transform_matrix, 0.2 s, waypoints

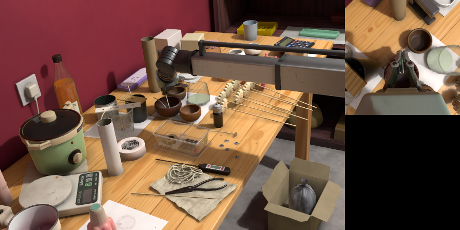R 897 -673 833, 15 -62 -77, -97 -23 0, 1. Base. Camera 812 755 1534, 4 -87 -49, -99 2 -12
matrix: 0.178 -0.972 0.152 0.897 -0.752 -0.234 -0.616 -0.673 0.635 -0.004 -0.773 0.833; gripper: 0.001
base: 0.000 0.000 0.000

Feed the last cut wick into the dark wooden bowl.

gripper: 0.012
